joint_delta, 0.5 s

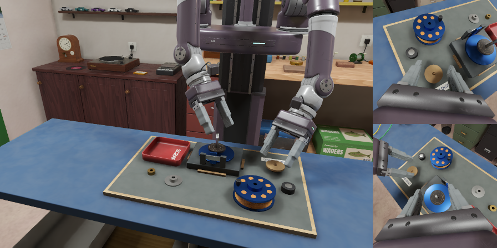R joints -11 41 41 84 122 31 19, 502 -2 128, 37 52 -77, 81 -58 0, 64. L joints 9 32 87 41 110 29 30, 504 160 60, 52 -37 -77, -57 -82 1, 65. Torso joints 886. Base. Camera 1166 93 441, -87 -25 -42, -28 96 1

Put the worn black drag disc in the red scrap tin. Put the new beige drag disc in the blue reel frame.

R500535505472517507481500 L501532497482517505479500 B500500500
